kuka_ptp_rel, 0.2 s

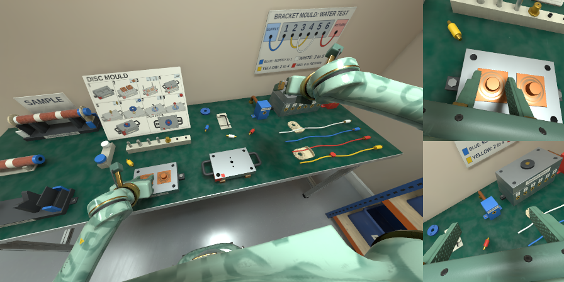R joints 76 75 -66 129 64 -98 -72, 529 -389 291, 76 -31 -56, -39 -92 -1, 110. L joints -1 23 -24 132 22 -88 -124, 426 186 51, 69 -6 -72, -8 -100 0, 40. Torso joints 311. Base. Head -12 51. Camera 151 -16 561, 62 -13 -78, -21 -98 0

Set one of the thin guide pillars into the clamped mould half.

L: PTP_REL {A1 1.11, A2 -0.65, A3 0.81, A4 1.60, A5 2.33, A6 -3.66, A7 0.44}
